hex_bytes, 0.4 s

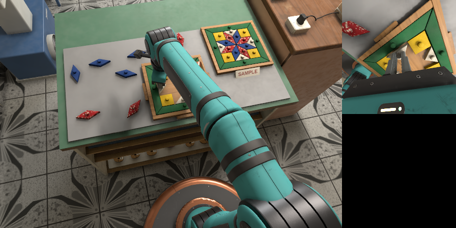R -2 758 475, 0 100 0, 16 0 99, 12. Base. Camera 815, 4 91 41, 100 -5 0

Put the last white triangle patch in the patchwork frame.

7FA7FC88A800800800FF4800800800
